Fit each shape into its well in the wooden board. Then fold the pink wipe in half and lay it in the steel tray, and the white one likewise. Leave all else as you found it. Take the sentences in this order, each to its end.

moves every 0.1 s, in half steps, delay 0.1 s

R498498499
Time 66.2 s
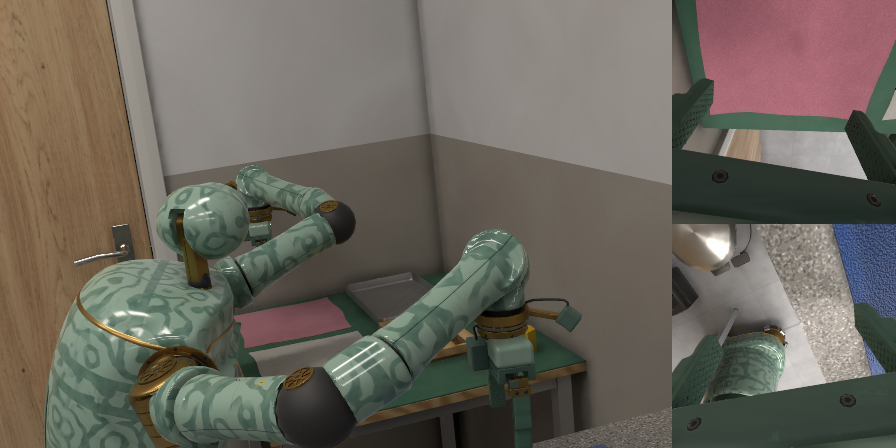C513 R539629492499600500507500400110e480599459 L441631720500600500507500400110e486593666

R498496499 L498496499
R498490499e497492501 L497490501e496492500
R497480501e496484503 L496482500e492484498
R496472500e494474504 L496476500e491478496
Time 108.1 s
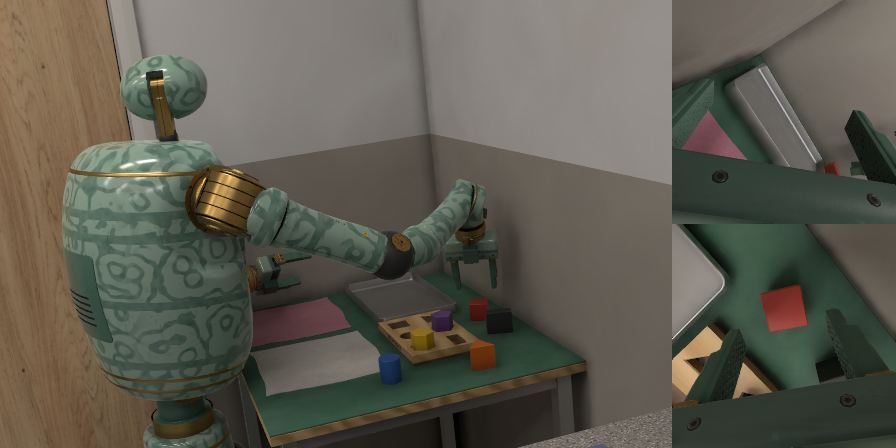C513 R559645684506597525597500477067e511600614 L462637744589505544534428439110e350635683

R504550511501498498500
R502542510
R502532505
R501516503
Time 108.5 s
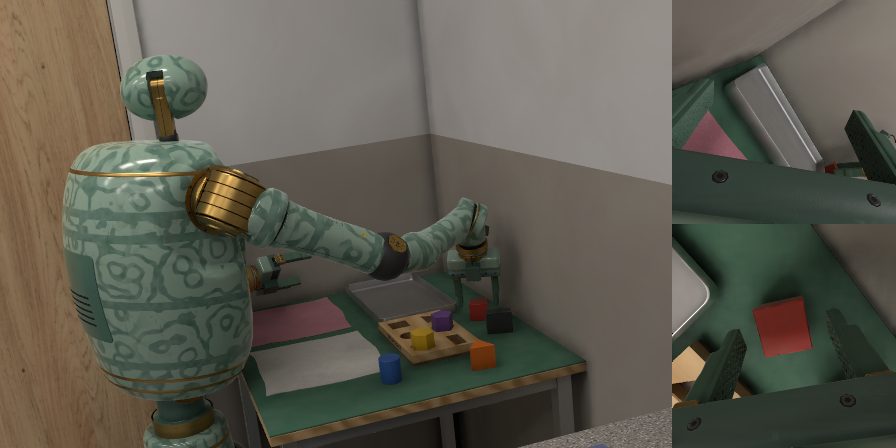C513 R560656686506597525597500478067e509601618 L462637744589505544534428439110e350635683

hold
R500498500
hold
R500498500500500500460
R500500500500500500460
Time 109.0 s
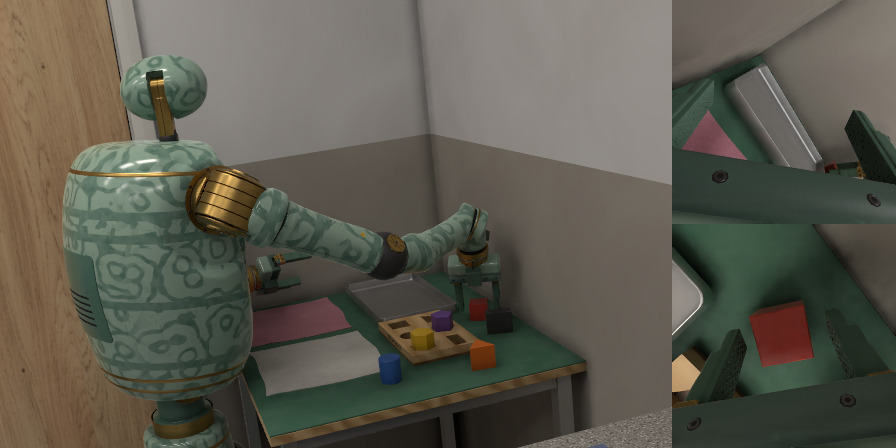C513 R560658687506597525597500478067e508601619 L462637744589505544534428439110e350635683

R500500500500500500460
R500500500500500500490
R498496499500500500490
R498474499500500500490
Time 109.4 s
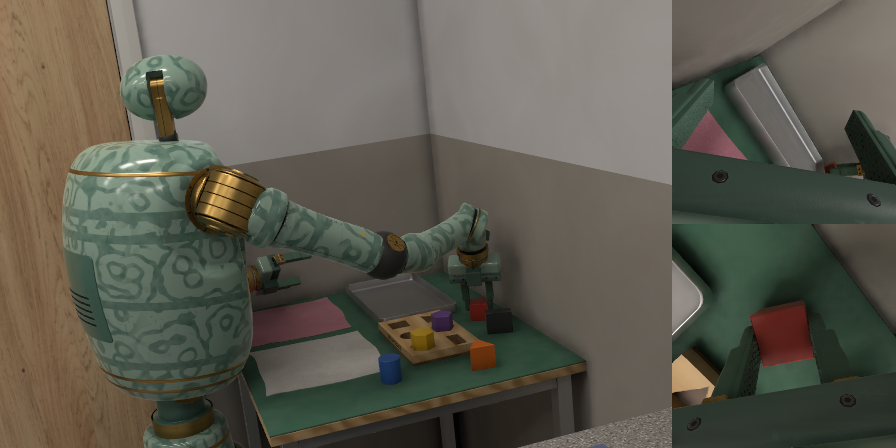C513 R560658687506597525597500478039e508601619 L462637744590505544534428439110e350635683

R498446499
R492420498500498500500
R478412495500494500500
R444434487497484501500
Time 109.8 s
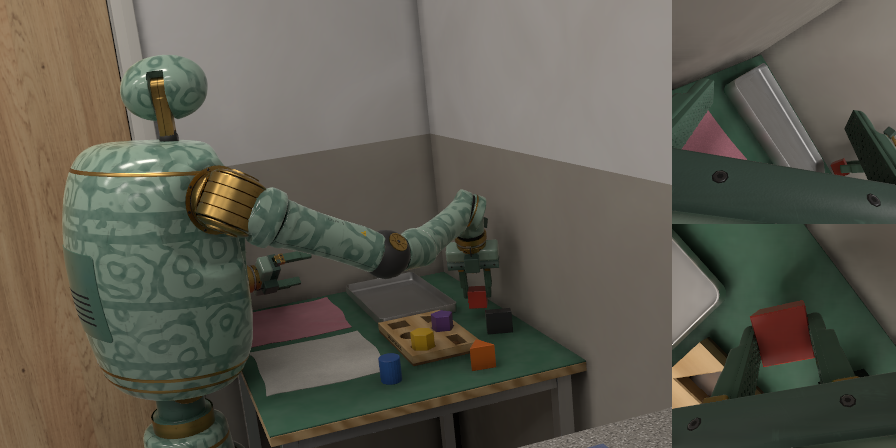C513 R560648686506596526598500478039e510600617 L462637744590505544534428439110e350635683

R412468480497472501500
R394490476499468502500
R387498475499466502500
R387500475499466502500
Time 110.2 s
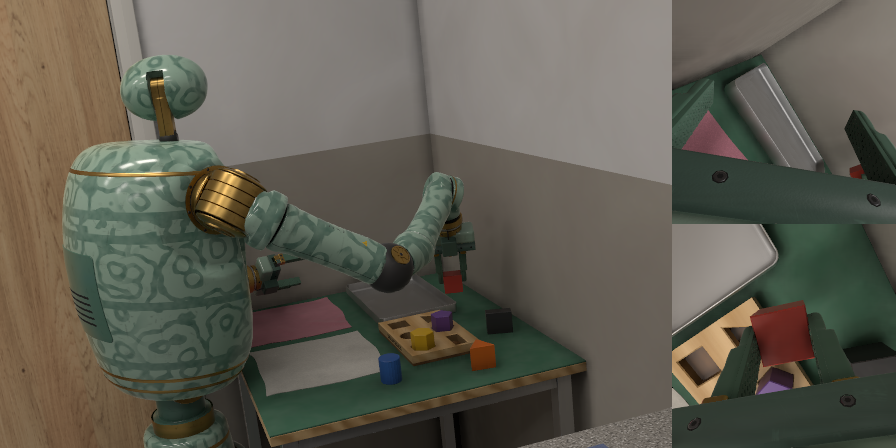C513 R540639682502597526600499498039e509607604 L462637744590505544534428439110e350635683

R390504474498466504500
R398516476498468504500
R413532481501474503500
R445544490501484503500
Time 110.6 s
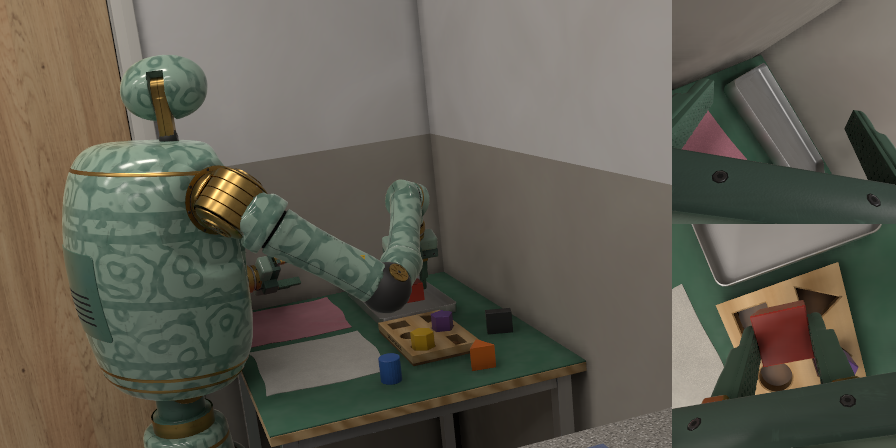C513 R521640677496597525598499519039e507611597 L462637744590505544534428439110e350635683

R476546495499492502500e472530493
R494530499
R498510499
hold
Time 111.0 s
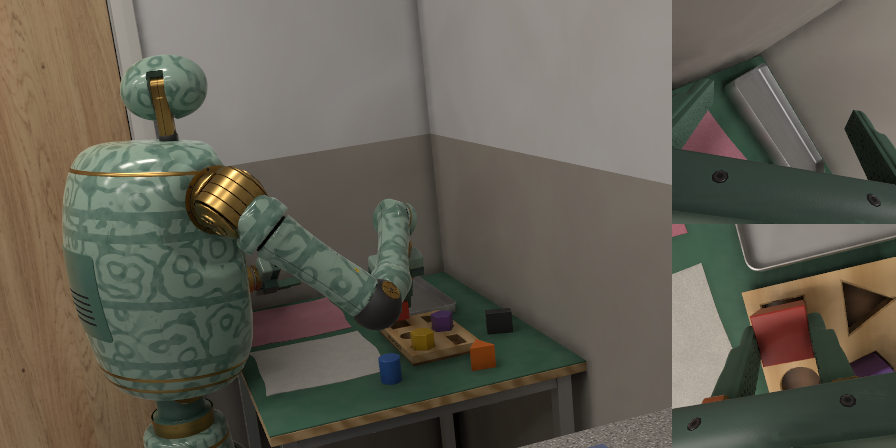C513 R513648675493597525596500526039e502617595 L462637744589505544534428439110e350635683

hold
R500504500
R500510500
R500512500
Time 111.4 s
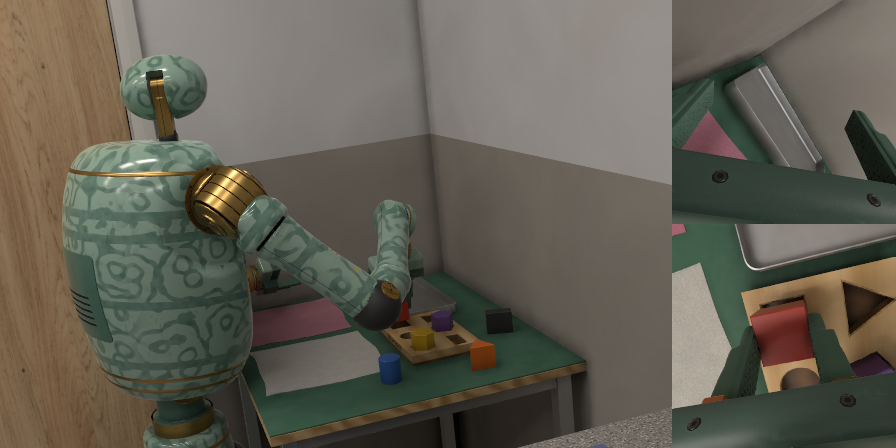C513 R513649675493597525596500526039e502617594 L462637744589505544534428439110e350635683

R500514500501498498500
R500518500
R500522500500500500500
R500522500
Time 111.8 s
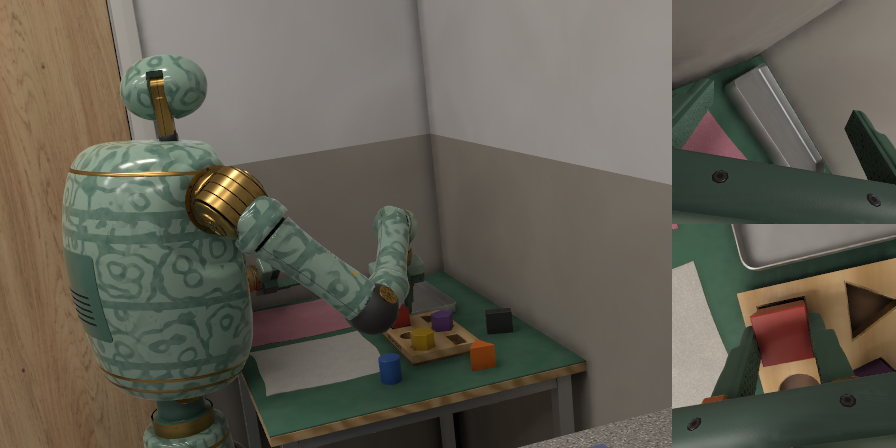C513 R513652675494597525596499527039e500619594 L462637744589505544534428439110e350635683

R498518499
R498510499
hold
hold
